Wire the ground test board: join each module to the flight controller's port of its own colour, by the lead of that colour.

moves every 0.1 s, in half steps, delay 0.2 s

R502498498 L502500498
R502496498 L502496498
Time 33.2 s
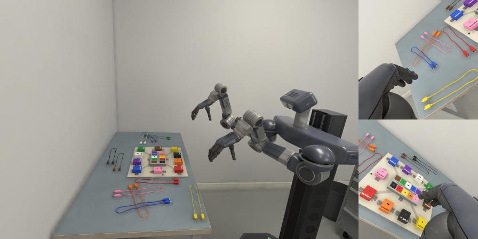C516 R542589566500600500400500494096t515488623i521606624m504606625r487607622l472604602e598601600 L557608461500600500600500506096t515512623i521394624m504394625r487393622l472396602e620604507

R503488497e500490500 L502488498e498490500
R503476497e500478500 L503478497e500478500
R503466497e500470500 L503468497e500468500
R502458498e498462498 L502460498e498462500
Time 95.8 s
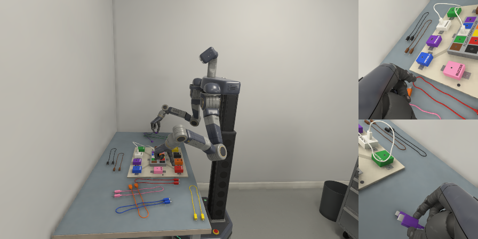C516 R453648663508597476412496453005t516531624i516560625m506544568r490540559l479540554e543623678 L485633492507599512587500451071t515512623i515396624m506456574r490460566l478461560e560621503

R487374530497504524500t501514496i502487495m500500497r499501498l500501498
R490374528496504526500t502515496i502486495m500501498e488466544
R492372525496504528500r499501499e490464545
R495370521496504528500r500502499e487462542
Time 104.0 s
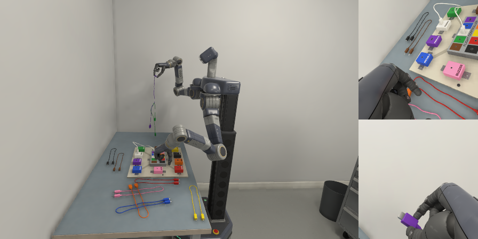C516 R454525644459586471422450461006t517531625i516560625m506545564r490543557l478541552e503561710 L485633492507599512587500451026t515485625i515432626m506457574r490460566l478461560e560621503

R519498424i501492497 Lt500498499i500504499l500500499
R515502434 Lt501483496i502519494m500500498r500500498l500500498
R503508448i501493498 L504494519500504500500t500496500i499500500m500499500r500500499l501500500
R490514463m500499501r500499501l501500501 L506488546500508500500t501486497i502511497m500500499r500500499l501500499
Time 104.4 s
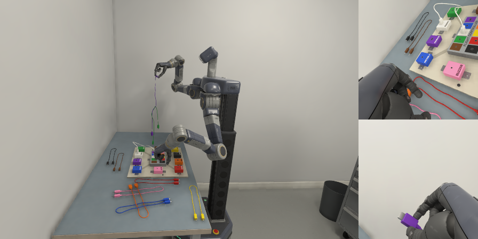C516 R458524629459586471422450461006t517531625i516560625m506545564r490543557l478541552e497551707 L485633492507599512587500451015t515476624i516435625m506457574r490460566l478461560e560620503

R478522479 L509488578498512502500t499504502i498490503m500500501r500500501l500500501
R469528493 L514492602498516502500e498526547
R464530504 L516494614498518502500i498491502e496528554
R460532514e493550496 L515496618498518502500e494526564
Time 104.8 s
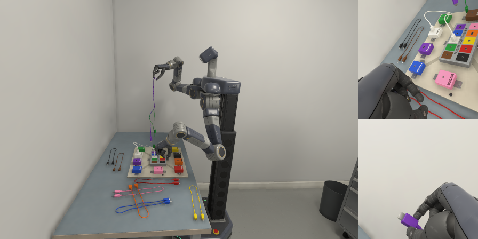C516 R454528619459587471422450461006t517531625i516560625m506544565r490542558l479541553e493549703 L486632504507599511584500445004t516467623i516441624m506456574r490460566l479461559e559623507

R455536519 L515498618500518502500
R452536522 L516500614500518500500i500499500
R465526519 L512500587500514500500
R481516512 L509500551500510500500
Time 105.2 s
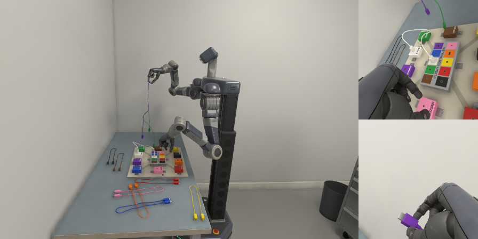C516 R444536622459586470422450461005t517531625i516560625m506544565r490542558l479541553e492559702 L489631530507599508575500434011t515472625i515436625m506456574r490460566l478461560e558629523

R489510506 L507502532500506500500
R491508502 L506502528500504502500
R489508504 L506500530500504502500
R488508508 L505500532500506500500e499498533
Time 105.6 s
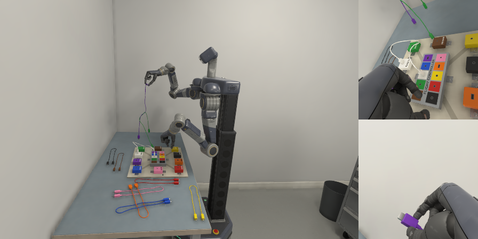C516 R439540625459586470422450461005t517531625i516560625m506544565r490542558l479541553e493566703 L491631542508599507571499429011t515472625i515435625m506456574r490460566l478461560e555631537

R488510508 L507502532500506500500e509498514
R482514508 L510502547500508500500e510496539
R468524515 L513502581500512502500
R456534521 L513502607500518502500
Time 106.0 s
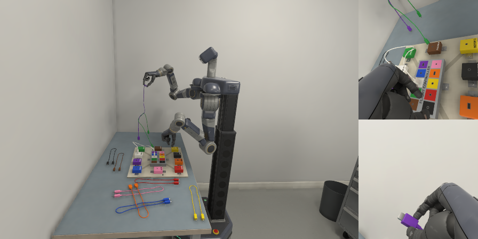C516 R436543627459586470422450461005t517531625i516560625m506544565r490542558l479541553e493569702 L492632550508600506567500426011t515472625i515435625m506456574r490460566l478461560e554631547

R454536525 L515502618500520502500e540482552
R458532521 L516504614500518502500e539484535
R470524514 L517504610500518502500e531488517
R482514506 L516502596499516504500e519494506
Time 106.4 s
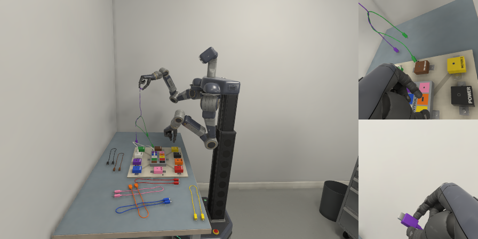C516 R425550632459586470422450461005t517531625i516560625m506544565r490542558l479541553e494576701 L494632574507600505557500418011t515472625i515435625m506456574r490460566l478461560e560627561

R491506502t499506499i501492498 L511500570500512502500e509498506
R496502499 L507500543502508502500
L502500517
L503500503
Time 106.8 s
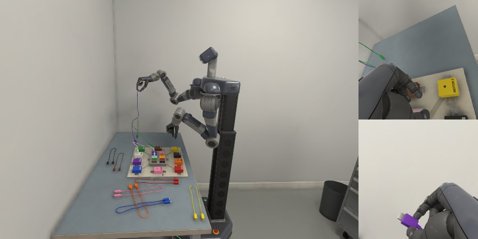C516 R421553634459586470422450461006t516531625i516560626m506544565r490542558l479541553e495579701 L497633593506600503548499412011t515472625i515435625m506456574r490460566l478461560e565626564

Rt500508498i501493498
hold
L502500498500500500500
hold
